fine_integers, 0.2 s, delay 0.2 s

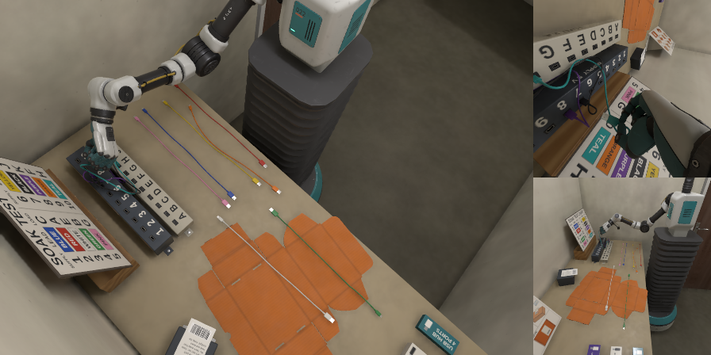R 670 -270 1008, 83 -19 -53, 11 98 -18, 0, tips 17 38 107, 20 52 109, 7 45 63, -10 43 56, -22 42 51. Base. Camera 784 334 2041, -37 -17 -91, -62 78 11
66966,-27047,100836,96,21378,-2561,0,1748,3831,10695,1957,5217,10884,666,4485,6276,-1050,4314,5584,-2207,4192,5055,0,0,0

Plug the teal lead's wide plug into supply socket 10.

67455,-36408,98180,213,21250,-2478,0,1835,4741,10175,2089,4244,10260,663,4437,6304,-982,4259,5561,-2157,4153,5105,10,-23,-1
